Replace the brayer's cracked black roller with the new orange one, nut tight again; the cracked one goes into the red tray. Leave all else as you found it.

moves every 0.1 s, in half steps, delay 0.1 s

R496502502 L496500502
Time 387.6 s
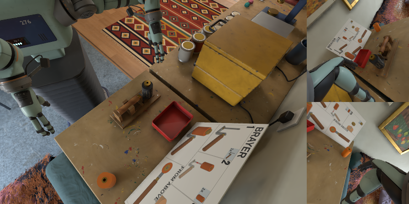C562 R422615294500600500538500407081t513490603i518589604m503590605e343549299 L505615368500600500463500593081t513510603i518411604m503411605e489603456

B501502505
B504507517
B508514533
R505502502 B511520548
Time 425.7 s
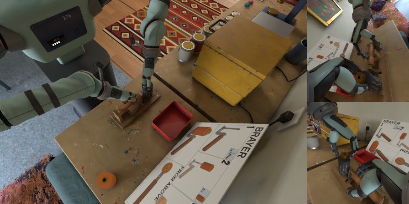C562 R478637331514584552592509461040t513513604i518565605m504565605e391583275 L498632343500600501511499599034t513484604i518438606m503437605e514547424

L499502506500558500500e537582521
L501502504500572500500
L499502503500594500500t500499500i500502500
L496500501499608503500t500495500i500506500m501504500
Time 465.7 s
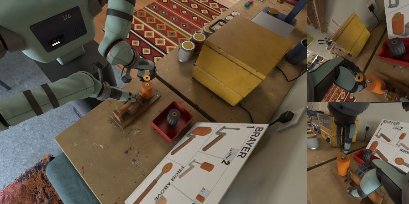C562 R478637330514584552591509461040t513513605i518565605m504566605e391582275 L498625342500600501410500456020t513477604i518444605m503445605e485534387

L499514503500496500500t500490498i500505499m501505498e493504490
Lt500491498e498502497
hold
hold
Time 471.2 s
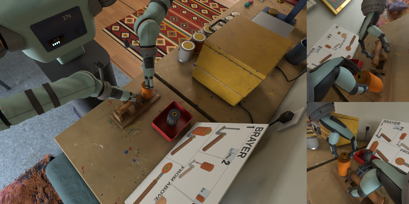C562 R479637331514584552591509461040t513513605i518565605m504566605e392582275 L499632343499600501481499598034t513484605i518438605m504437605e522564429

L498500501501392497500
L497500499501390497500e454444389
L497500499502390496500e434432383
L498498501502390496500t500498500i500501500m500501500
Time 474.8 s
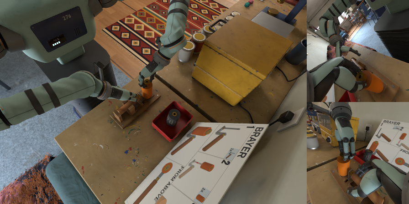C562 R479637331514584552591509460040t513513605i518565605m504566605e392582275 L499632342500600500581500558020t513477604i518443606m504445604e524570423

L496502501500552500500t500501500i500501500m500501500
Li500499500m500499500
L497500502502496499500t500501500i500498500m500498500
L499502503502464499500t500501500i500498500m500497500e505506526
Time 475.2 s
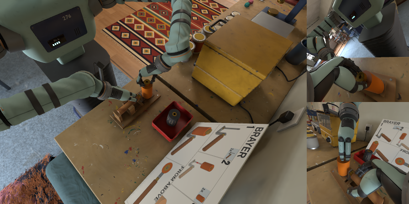C562 R479637331514584552591509461040t513513605i518565605m504566605e392582275 L499632342499600500598501518022t514479605i518442606m503445605e524579415

L499502503501424497500t500502500i500497500m500497500
L499502503501400497500t500506499i500496499m500495500
L499500503500392500500t499505500
L498500501498394501500m500497501
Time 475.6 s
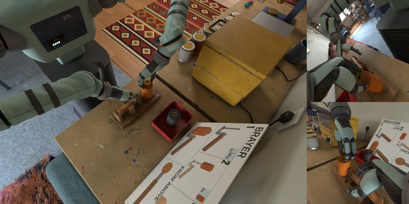C562 R479637331514584552591509461040t513513605i518565605m504566605e392582276 L499632342501600502571498571030t513482604i518438605m503440605e525577426

L497500502497402499500
L494500502499408498500m500499500
L496500501500410500500
L497502499499408498500
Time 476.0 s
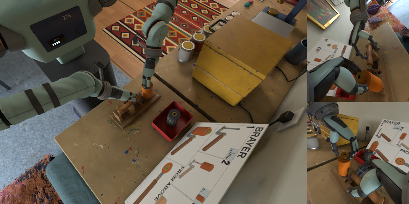C562 R479637331514584552591509461040t513513605i518565605m504566605e392582276 L499632343500600502505498600035t513485605i518437605m503438605e523566432

L497500499499402498500e491472449
L497500499499396498500
L497500499501392497500
L497500499499390496500e455446391
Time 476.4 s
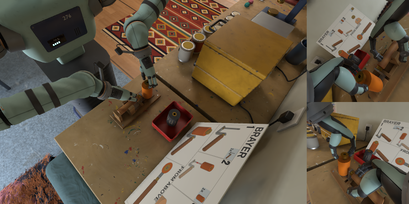C562 R479637331514584552591509461040t513513605i518565605m504566605e392582275 L499632343498600501443498582035t513485605i518437605m503438605e521561422

L496500501499390496500e434432388
L497498502502390496500t500498500
L497500502505396497500t500494500i500504500m500504500e399432399
L497502502505402497500e355412401
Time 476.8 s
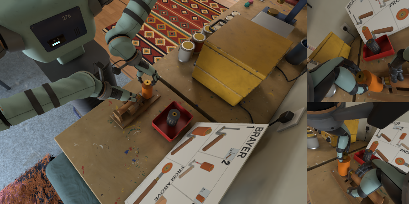C562 R479637331514584552591509461040t513513605i518565605m504566605e392582276 L498632343498600500401498513035t513484605i518437605m503438605e508549399

L500496500501418497500t500495500i500504500m500504500e361432421
L501492497498448497500t500495500i500504500m500504500e415470457
Li500504500m500504500e464492481
L502500503501502497500t500498499i499501500m500499500
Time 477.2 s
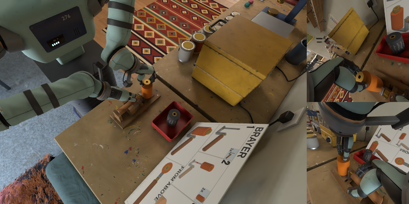C562 R478637330514584552591509461040t513513605i518565605m504566605e392582275 L498632342499600500411499454024t513478605i518441605m503442605e484536384

L502502503502532499500t501493498i499504499m500501499
L502502503500572500500t501487496i499507498m500503499
L501500504500598500500m500503499
L499500506500608500500t500487496i500508498m500504499e582508578
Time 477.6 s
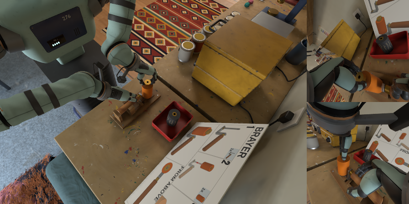C562 R479637330514584552591509461040t513513605i518565605m504566605e392582275 L498632342500600501401500489021t514476604i517442605m503443605e485534387

L501502504498610501500e610538600
L501502502498610501500t499489497i500509498
L501500502498610501500
L499500503498610501500
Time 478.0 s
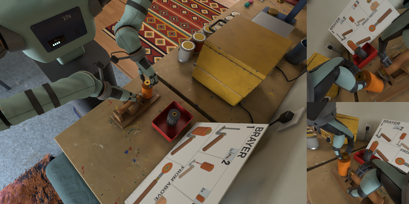C562 R479637331514584552591509461040t513513605i518565605m504566605e392582275 L499632342500600502425499566020t514476604i518442605m503444605e505540406

L499500503497600499500
L498500501498580501500e516510550
L498500501498564501500
L498502501498558501500
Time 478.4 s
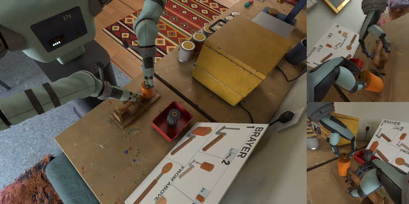C562 R479637331514584552591509461040t513513605i518565605m504566605e392582275 L499632343500600501484499599020t513476604i518442605m503444605e514547423

L500500500498554501500e499500503
L499500498498552501500
L497502499500554500500t499491497i500507498
L497500502500556500500t499492498i500506499m500502500
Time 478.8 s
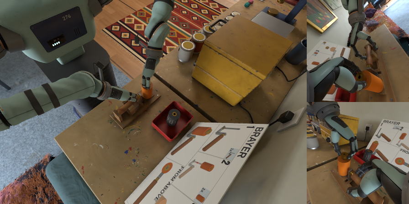C562 R479637331514584552591509461040t513513605i518565605m504566605e392582275 L499632342500600501524499597020t513476604i518442605m503444605e515549425

L497500502500568500500
L496502501500590500500t499490497i500507498m501503499
L494500499498606501500t499489498i500508498
L496500501499610503500t500488497i500508498e513578436
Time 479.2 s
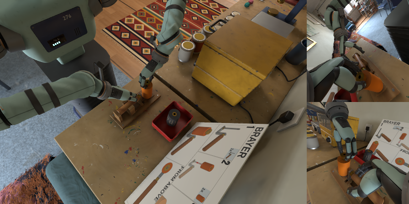C562 R479637331514584552591509460040t513513605i518565605m504566605e392582275 L499632342501600501575499567020t512476604i518442605m503444605e523566426

L497502499499590503500t500494498i500504499m500502499
L497502499500552500500t500500499i499500500m499500500e499532458
L496500501501522497500t500501500i500499500m499499500
Lt500501500i500498500m500498500
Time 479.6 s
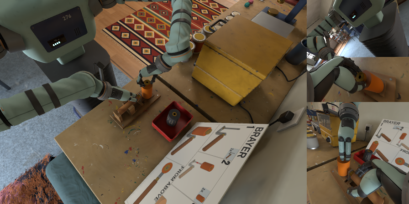C562 R479637330514584552591509461040t513513605i518565605m504566605e392582276 L499632342499600500598501518022t512477604i518441605m503444605e524578416

L497502502500502500500t500502500i500498500m500497500
Lt500502500i500497500m500497500
L498502501t500506500i500497500m500495500
hold
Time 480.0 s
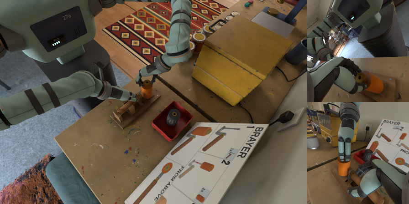C562 R479637331514584552591509461040t513513605i518565605m504566605e392582276 L499632342499600500599501516027t512480604i518439605m503441605e524578415

hold
L498500501502492499500
L498500501502478499500e503506512
L497502502500444500500t501500500
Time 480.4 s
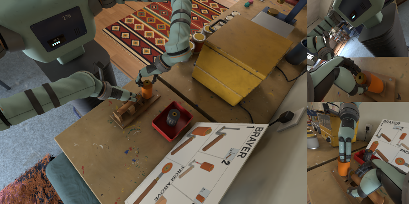C562 R479637331514584552591509461040t513513605i518565605m504566605e392582276 L499632342500600501598500521034t512484604i518437605m503437605e524578415

L499502503500408500500
L501500504499394498500
L498502504499392498500
L497500502499398498500
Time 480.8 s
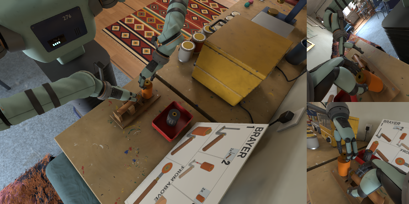C562 R479637331514584552591509461040t513513605i518565605m504566605e392582275 L499632342501600501563498578034t513484604i518437605m503437605e525575427

L497500502498406501500
L496500501498410501500
L496500501500410500500
L498500501499406498500
